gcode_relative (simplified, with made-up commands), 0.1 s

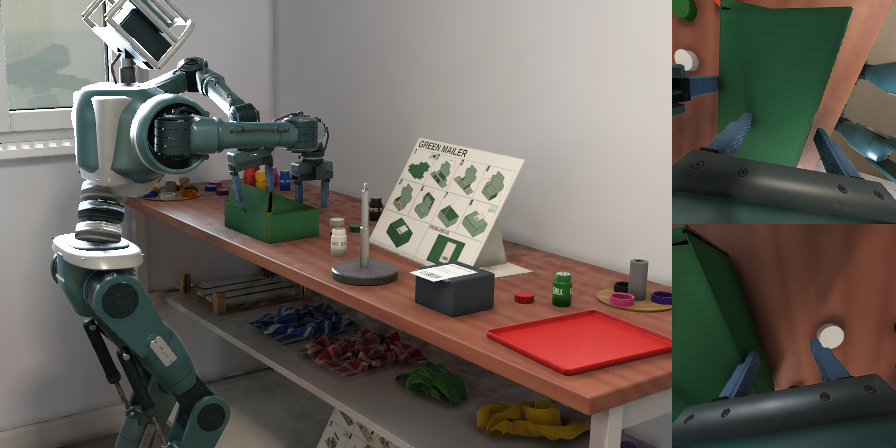R 538 -13 63, -1 0 -100, 100 3 -1, 70. L 375 11 111, 15 0 -99, -99 -3 -15, 87. Base. Camera -777 -2150 577, 53 82 -22, 84 -55 1

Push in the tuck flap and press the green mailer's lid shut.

T1 G91 G1 X2.5 Y0.2 Z10.6 A0.0 B0.0 C0.0 S70.1
T2 G91 G1 X-3.7 Y0.0 Z-4.5 A-0.1 B1.2 C0.0 S96.6
